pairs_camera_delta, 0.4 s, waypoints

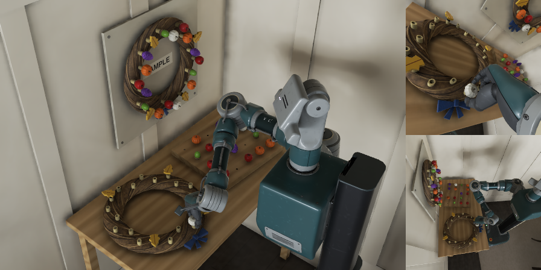R -31 279 1642, -2 77 64, -43 -58 69, 24, tips 15 19 124, 15 72 126, 6 44 65, -10 42 58, -22 41 53. Base. Camera 1317, 0 -78 -62

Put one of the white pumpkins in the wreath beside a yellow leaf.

position x=+4 y=-11 z=-16 grip=+10 thumb thumb_x=+0 thumb_y=-6 thumb_z=+0 index index_x=+0 index_y=+9 index_z=+0 middle middle_x=+0 middle_y=+0 middle_z=+6 ring ring_x=+0 ring_y=-1 ring_z=+5 little little_x=+0 little_y=-1 little_z=+4 | base forward=+0 left=+0 turn_left=+0.0
